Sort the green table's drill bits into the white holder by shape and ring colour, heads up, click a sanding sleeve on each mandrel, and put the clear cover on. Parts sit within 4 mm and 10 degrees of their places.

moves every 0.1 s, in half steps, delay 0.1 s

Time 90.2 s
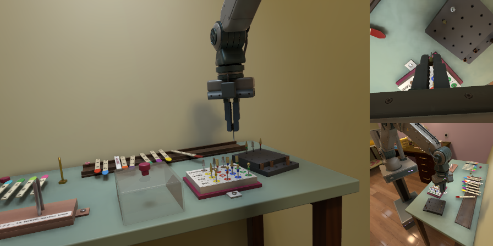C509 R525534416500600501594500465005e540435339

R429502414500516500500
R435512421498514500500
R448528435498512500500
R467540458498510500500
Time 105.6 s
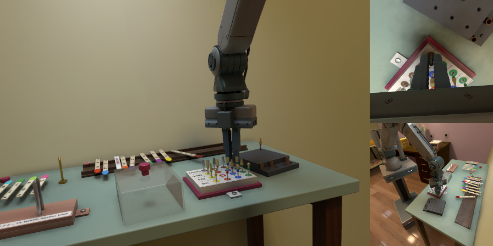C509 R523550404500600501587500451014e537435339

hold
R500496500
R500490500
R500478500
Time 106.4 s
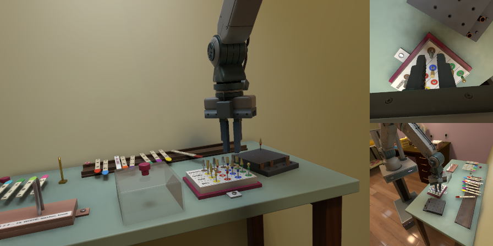C509 R523544405500600501588500452016e538432336

R561484569500486500500
R566496574500486500500
R569502576500484500500
R565504568500484500500
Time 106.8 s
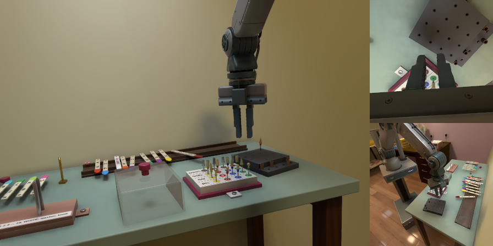C509 R535539418500600501592500460016e544438341

R555508560500486500500
R540510545500490500500
R524516526
R511514512
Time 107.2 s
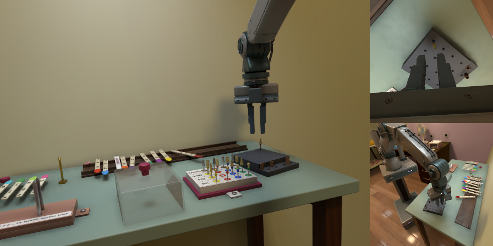C509 R546540430500600500595500469016e550450349

R503508504502500500500
hold
hold
hold
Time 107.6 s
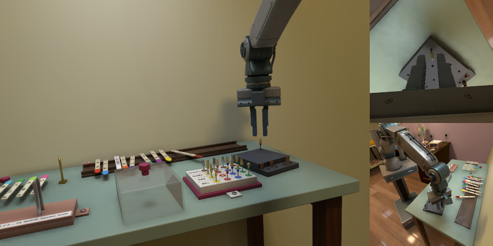C509 R547542432500600501595500470016e550452350

R498514498
R498526498
R500536498
R500532500
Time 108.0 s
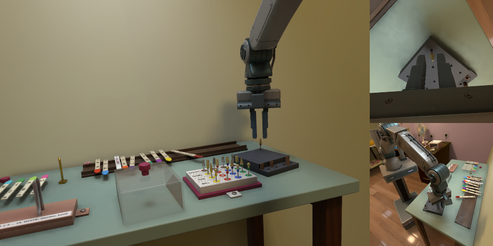C509 R547545432500600501595500470016e550453350

R500522500
hold
hold
R502498498500500500484
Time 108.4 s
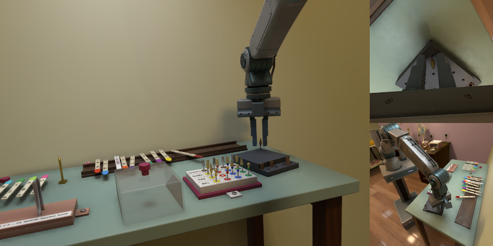C509 R547549432500600501595500470016e550455351

hold
hold
hold
R500498500
R500488500
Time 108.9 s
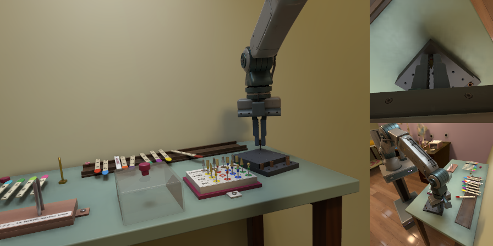C509 R547549431500600501595500470005e550454351

R500474502
R500450502
R495434495
R476434470500504500500
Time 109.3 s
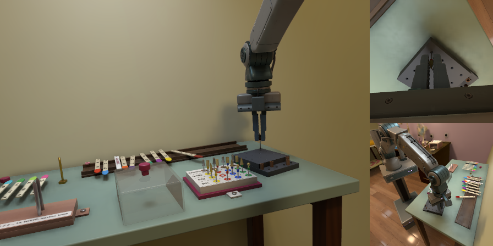C509 R547544432500600501595500470005e550452350

R453448442500508500500
R437470419500512500500
R431488410498512500500
R428498407498512500500
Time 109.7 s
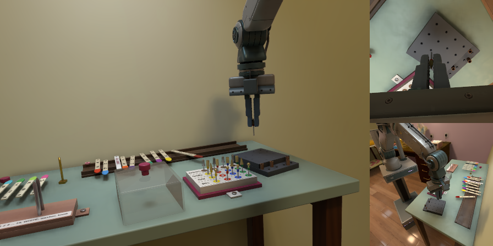C509 R539533422500600502594500465005e547438342

R428500407498512500500
R427500405500512500500e471450449
R428504409500512500500
R437518421500510500500
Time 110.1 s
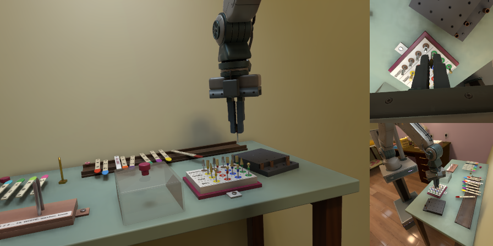C509 R525533402500600501590500457005e540426331

R450534437498510500500
R472540465
R491534487
R500520498
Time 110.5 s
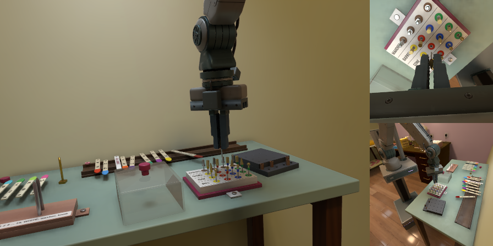C509 R514539389500600501587500451005e534423326

R500508500
hold
hold
R500506500
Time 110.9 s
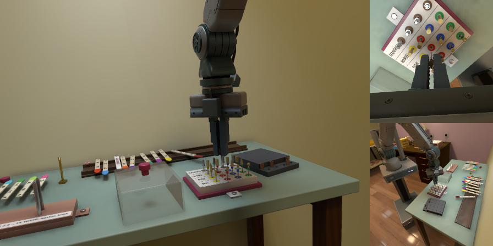C509 R514542389500600501587500451005e534424328

R500514500
R500522500
R500524500
R500522500
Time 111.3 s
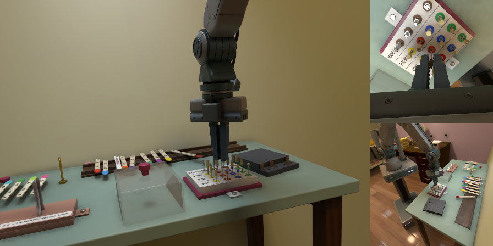C509 R514545389500600501587500451005e534425329

R500518500
R500520500
R500522500
R500516500
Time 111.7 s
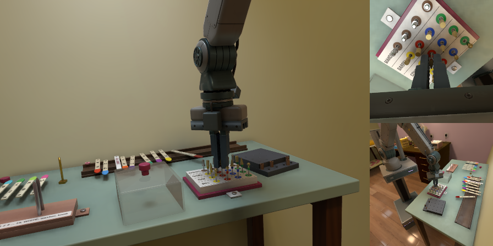C509 R514549389500600501587500451005e533427331

hold
hold
R500500500500500500510
hold
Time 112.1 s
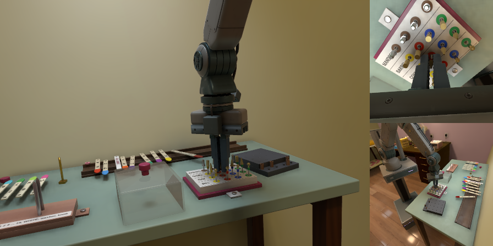C509 R514551389500600501587500451005e533428332

hold
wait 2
R500494500
R500484500
R500468500
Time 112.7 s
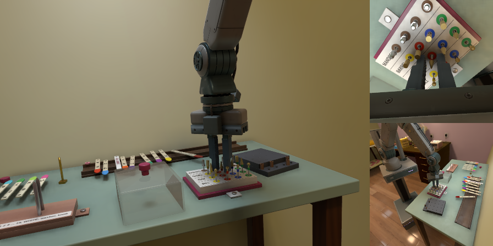C509 R514550389500600501587500451015e533428332

R504458501500498500500
R515460505500486500500
R531470510500474500500
R544486516500466500500
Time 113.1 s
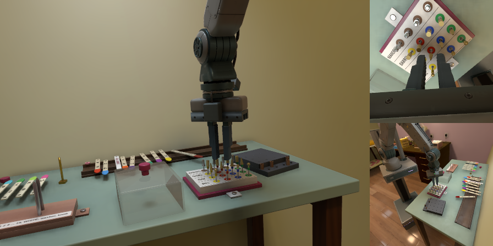C509 R515543390500600501589500454015e534424328

R551496518500464500500
R551500520500462500500
R553500520500460500500
R553502520500460500500
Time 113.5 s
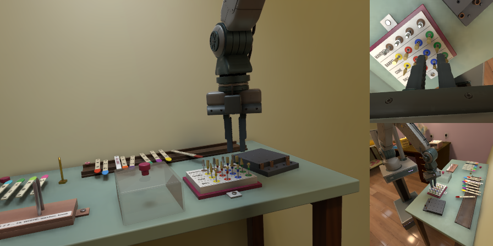C509 R525541393500600501598500478015e542425329

R553504518500460500500
R548508517500462500500
R544514517500464500500
R535520513500472500500
